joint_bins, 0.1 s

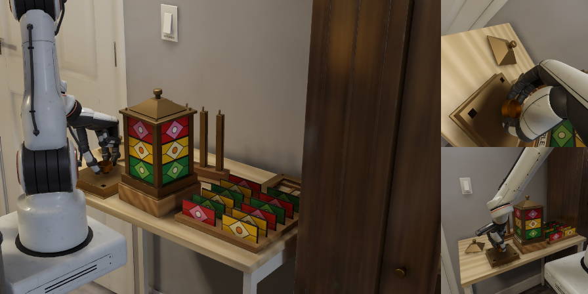R joints -56 9 132 -82 43 81, 425 305 62, 11 -27 -96, 96 28 3, 38, tips 21 36 176, 34 95 178, 8 97 177, -14 60 79, -31 59 72. Torso joints 477. Base. Camera -649 -1172 850, 68 63 -38, 69 -73 1

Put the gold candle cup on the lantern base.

126 141 110 142 159 130 44 128 128 128 128 128 128 128 128 128 128 128 128 128 128 128 128 128 128 128
